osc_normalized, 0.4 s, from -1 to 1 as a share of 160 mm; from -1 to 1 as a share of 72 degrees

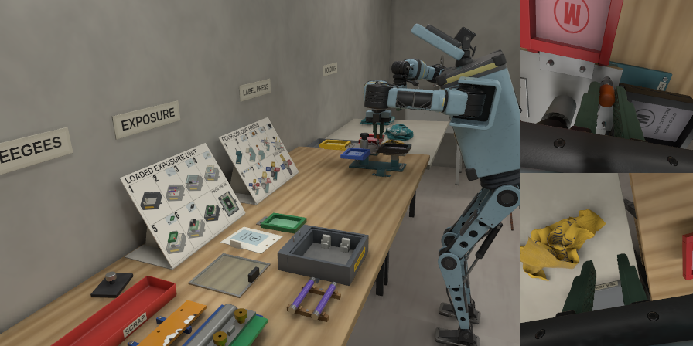R 384 -271 225, 0 0 -100, 5 100 0, 26. L 427 23 138, -1 1 -100, -100 4 1, 17. Base. Camera 12 1979 609, 46 -83 -31, -88 -46 -6

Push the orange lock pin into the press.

[0.000, 0.000, 0.000, 0.000, 0.000, 0.000, 0.52, 0.006, -0.004, -0.018, 0.000, 0.000, 0.000, 0.84, 0.000, 0.000, 0.000]
